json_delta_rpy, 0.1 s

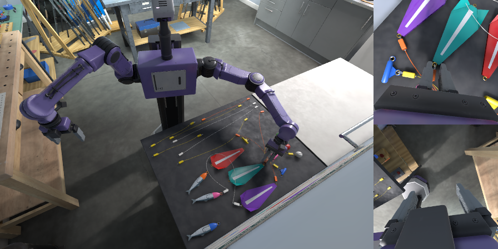R 487 -468 274, 0 0 -100, 0 -100 0, 94. L 612 486 26, 39 -44 -81, -76 -65 0, 18. Base. Camera 957 -20 934, -58 9 -81, 14 99 1

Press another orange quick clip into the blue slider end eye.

{"left": {"position": {"x": -4.3, "y": 0.9, "z": 15.5}, "rotation": {"roll": 0.0, "pitch": 0.0, "yaw": 3.5}}}
